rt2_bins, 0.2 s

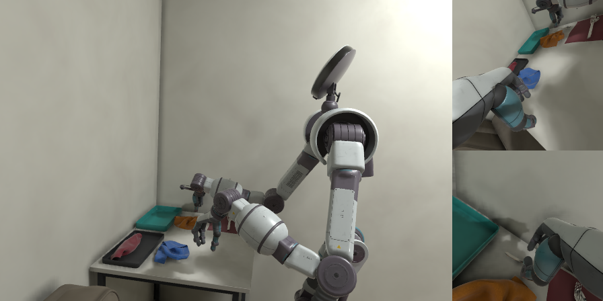R 717 -410 43, 1 -6 -100, 7 -100 6, 7, tips 24 39 133, 26 78 136, 8 54 93. L 513 211 131, 0 0 -100, -83 55 0, 48, tips 21 -24 153, 30 -92 154, 6 -93 154. Base. Camera 266 1400 704, 16 -98 -14, -98 -17 6

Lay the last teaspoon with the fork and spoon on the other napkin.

0 131 130 112 134 129 123 240 128 128 128 128 128 128 128 128 128 128 128 128 128 128 128 151 128 128 128 128 128 128 128 128 128 128 128 128
